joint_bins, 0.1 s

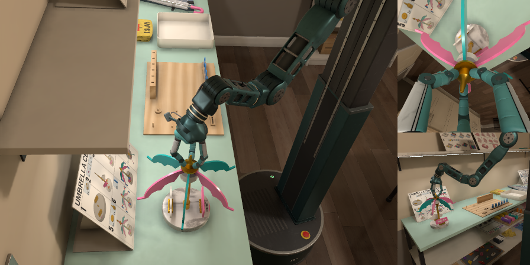R joints -21 36 86 -5 -78 -158, 603 215 279, 4 20 -98, -100 -2 -5, 25, tips 0 -20 152, 19 11 153, -18 10 153. Torso joints 833. Base. Camera 881 903 1183, -27 -64 -72, -94 32 7

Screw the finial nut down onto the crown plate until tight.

121 130 123 101 118 163 44 128 126 128 129 128 128 127 130 128 128 128 128 128
